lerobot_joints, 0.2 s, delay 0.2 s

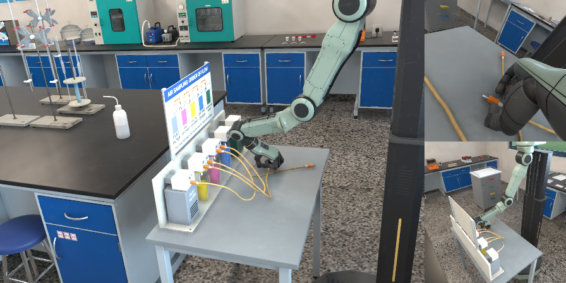R joints 9 18 53 -24 -102 162, 444 -174 8, 5 -21 -98, -97 -24 0, 13, tips 22 34 129, 23 79 130, 8 52 89, -13 48 79. Torso joints 832. Base. Camera -85 1458 895, 41 -82 -39, -91 -41 -9
{"j1.pos": 9.3, "j2.pos": 18.1, "j3.pos": 53.3, "j4.pos": -24.1, "j5.pos": -102.2, "j6.pos": 162.3, "grip.pos": 11, "thumb_x.pos": 22.0, "thumb_y.pos": 33.5, "thumb_z.pos": 128.6, "index_x.pos": 23.2, "index_y.pos": 79.0, "index_z.pos": 130.2, "middle_x.pos": 8.0, "middle_y.pos": 52.5, "middle_z.pos": 89.4, "ring_x.pos": -13.2, "ring_y.pos": 48.1, "ring_z.pos": 79.4, "t1.pos": 832.2, "forward.pos": 0.0, "left.pos": 0.0, "turn_left.pos": 0.0}

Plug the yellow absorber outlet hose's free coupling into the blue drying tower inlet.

{"j1.pos": 9.2, "j2.pos": 18.7, "j3.pos": 50.7, "j4.pos": -24.0, "j5.pos": -100.3, "j6.pos": 163.1, "grip.pos": 8, "thumb_x.pos": 22.5, "thumb_y.pos": 36.6, "thumb_z.pos": 127.6, "index_x.pos": 23.7, "index_y.pos": 75.9, "index_z.pos": 129.2, "middle_x.pos": 8.0, "middle_y.pos": 52.5, "middle_z.pos": 88.4, "ring_x.pos": -13.2, "ring_y.pos": 48.6, "ring_z.pos": 78.4, "t1.pos": 832.2, "forward.pos": 0.0, "left.pos": 0.0, "turn_left.pos": 0.0}
